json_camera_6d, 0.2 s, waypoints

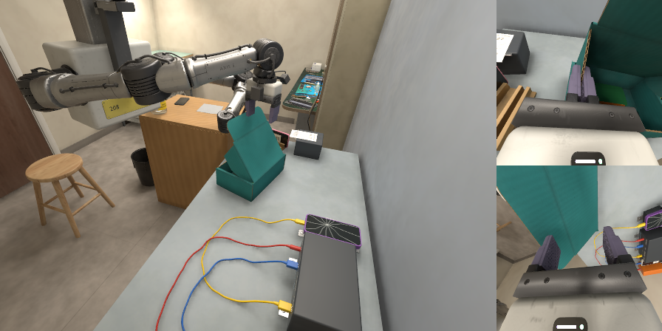R 42 -160 728, -5 82 57, 83 35 -44, 72. L 54 -112 895, 84 40 -36, -52 44 -73, 2. Base. Camera 1336, 5 -82 -57
{"right": {"position": [0.042, -0.160, 0.728], "rotation": [0.556, -0.448, 0.700, 0.830, 0.348, -0.436], "gripper": 0.072}, "left": {"position": [0.054, -0.112, 0.895], "rotation": [0.138, -0.803, -0.580, -0.523, 0.438, -0.731], "gripper": 0.002}, "base": [0.000, 0.000, 0.000]}

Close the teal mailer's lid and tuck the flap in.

{"right": {"position": [0.030, -0.157, 0.741], "rotation": [0.556, -0.448, 0.700, 0.830, 0.348, -0.436], "gripper": 0.072}, "left": {"position": [0.054, -0.111, 0.896], "rotation": [0.140, -0.801, -0.581, -0.518, 0.441, -0.733], "gripper": 0.000}, "base": [0.000, 0.000, 0.000]}
